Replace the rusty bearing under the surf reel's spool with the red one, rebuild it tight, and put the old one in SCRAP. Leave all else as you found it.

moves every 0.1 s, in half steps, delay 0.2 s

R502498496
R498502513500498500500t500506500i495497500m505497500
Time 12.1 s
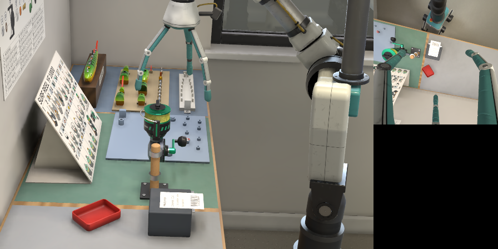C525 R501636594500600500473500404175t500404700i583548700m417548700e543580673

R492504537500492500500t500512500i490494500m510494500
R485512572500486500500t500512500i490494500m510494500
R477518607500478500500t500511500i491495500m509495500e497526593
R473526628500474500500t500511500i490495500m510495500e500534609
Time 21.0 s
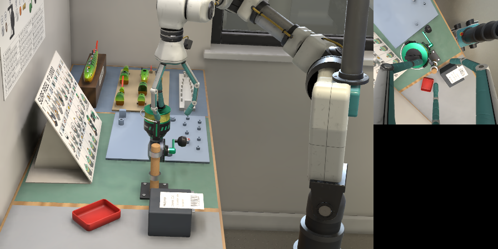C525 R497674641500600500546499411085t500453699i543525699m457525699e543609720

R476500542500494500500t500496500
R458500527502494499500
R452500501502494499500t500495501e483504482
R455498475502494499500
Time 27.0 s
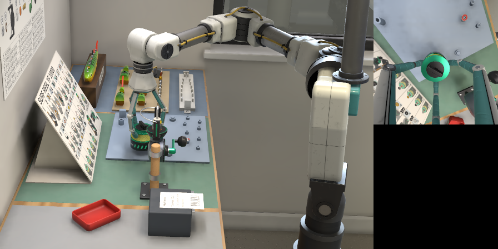C525 R475718693500600500551500414064t500458699i535520699m471517699e553640740

hold
hold
R502504496
R502512496t501519497m506491498
R502518496
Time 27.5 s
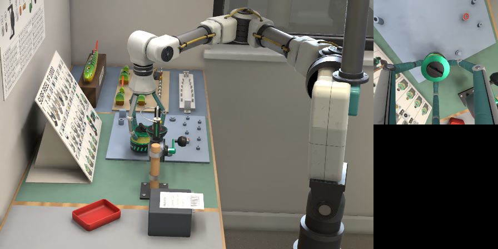C525 R474718693500600500551500414064t500458699i535520699m471517699e553640740

R502520499t501514498i486486497m504494499
Rt500505499i496495499m502498499
Rt500499500i501500500m500501500
Rt500499500i502500500m499501500
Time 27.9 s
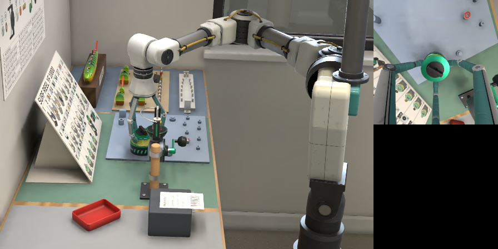C525 R475722693500600500551500414065t500458699i535521699m471517699e553642740

Rt500499500i502500500m498501500
Rt500499500i502501500m497501500
Rt500495500i505502500m493503500
R502498496t500491500i506504500m489506500
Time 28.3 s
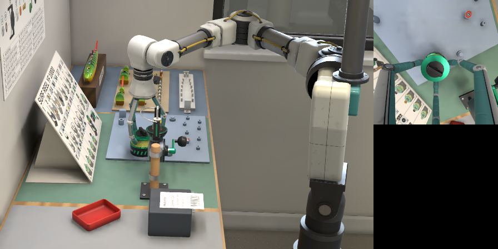C525 R474722693500600500551500414070t500455699i537522699m469518699e553642740

Rt500493500i505503500m490506501
Rt500499500
Rt500503500
hold
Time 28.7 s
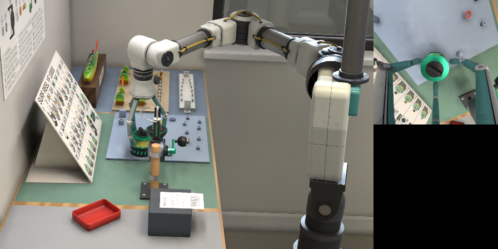C525 R475722693500600500551500414088t500447699i543525699m458525700e553642740

hold
hold
R501482497
R501466497
R501448497
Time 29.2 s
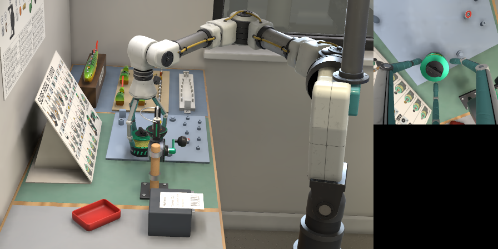C525 R475722693500600500551500414087t500450699i543525699m457525700e553642740

R501436497t500503500i498498500m502498500
R503416493t500508500i493496500m507496500e503460498
R507396484t500512500i490494500m510494500
R511376468t500512500i490494500m510494500
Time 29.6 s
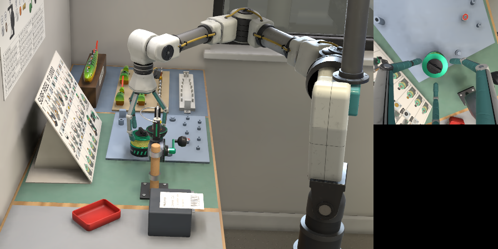C525 R474715693500600500551500414084t500452699i542524699m458524700e553638740

R517370450t500512500i490494500m511494500
R524372435t500512500i490494500m511494500
R529376420t500512500i490494500m511494500e484436470
R534384408t500501500i498499500m502499499e481436465
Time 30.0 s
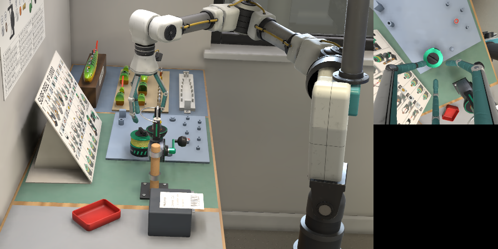C525 R476697688500600500551500414053t500468699i529517700m471516700e553629738

R536394397t500506499i492496498m508495498e482438462
R540406388t500502500i498499500m503498500e476444456
R543420384t500504500i496498500e474448453
R540444388t500502500i497498500m503499500e476458456
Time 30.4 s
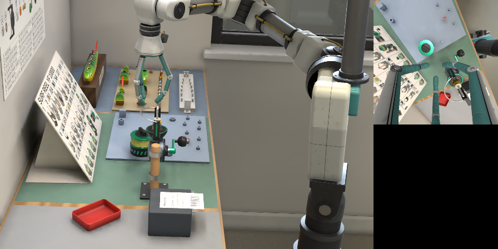C525 R481679674500600500551500414034t500476699i521512699m481511699e549619732

R537470401t500509497i488493496m511493496
R527502428t500501500i499499500m502499500
R515522459t500498501m496502501
R508524482t500495502
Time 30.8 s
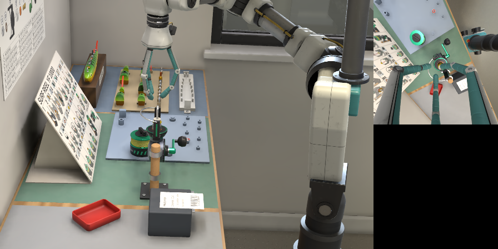C525 R487671656500600501551501414016t500484697i512507697m489506697e545613725

Ri503502501
R502506496
hold
hold
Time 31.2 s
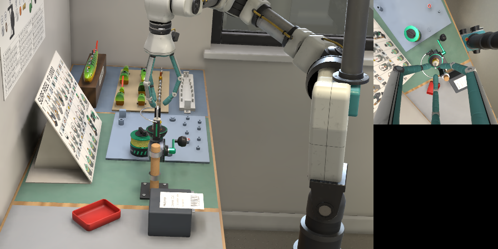C525 R488674654500600500551500414029t500479699i518510699m482510699e544614725

hold
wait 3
R502518499
R502538499
R502558499
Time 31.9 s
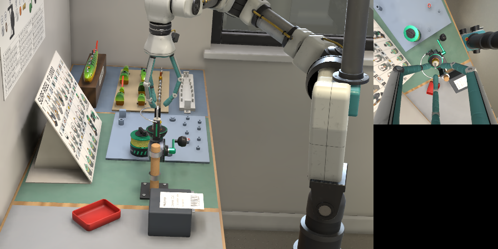C525 R488674654500600500551500414030t500479699i519511699m482510699e544615725

R502564499e499532514
R502558499e500526512
R502544499
R501526497
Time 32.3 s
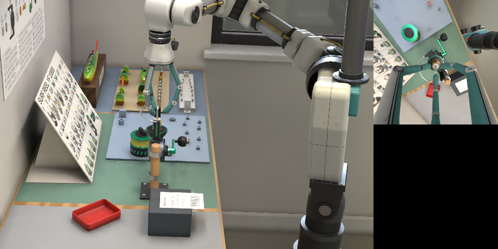C525 R488683655500600500551500414030t500479699i519511699m482510699e544619726

hold
hold
R502500496t500502500i498499500m502499500
Rt500505500i496498500m504498500
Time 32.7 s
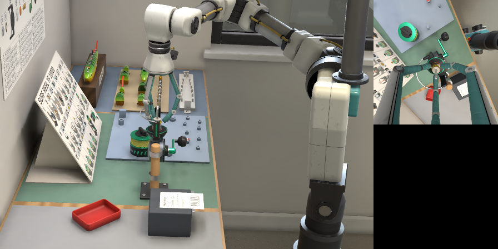C525 R487688655500600500551500414030t500479699i519511699m482510699e543621727

hold
Rt500505500i496498500m503498500
Rt500505500i496498500m504498500
Rt500501500i500499500m500500501
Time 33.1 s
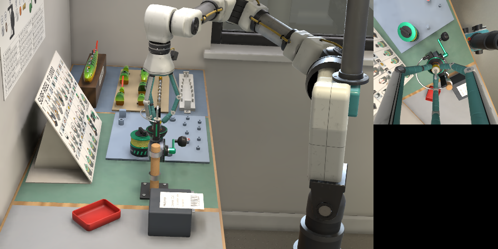C525 R488688655500600500551500414022t500483699i515509699m485509699e543621727

Rt500504498i495496498m505497498
Rt500506498i492495497m508495497
Rt500507498i491495497m509495497
Rm507496498
hold
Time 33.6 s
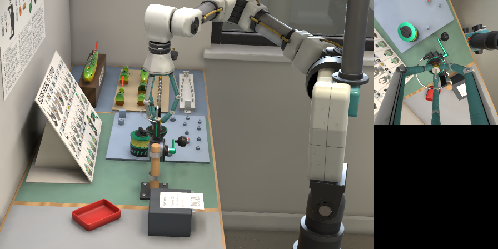C525 R488688655500600500551500414015t500486699i513507699m488507698e543620727

hold
R501486497t500507498i491495497m509495497
R501472497t500508498i490494497m510494497
R501470497m510494496
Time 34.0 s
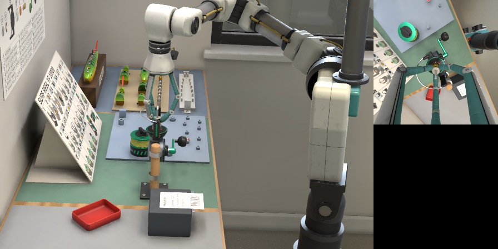C525 R487687655500600500551500414014t500487699i512507698m489507698e543620727

Rt500508497
Rt500505498i494496498m505496498
hold
hold
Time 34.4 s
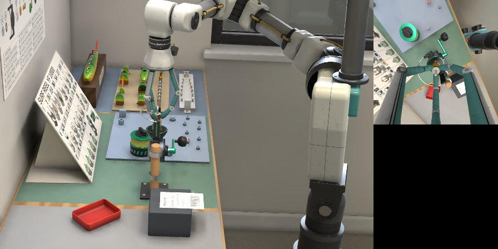C525 R487684655500600500551500414014t500487699i512507699m489507698e544619726

R502472496i493495497
R502446496
R502420496
R503410501e511460491
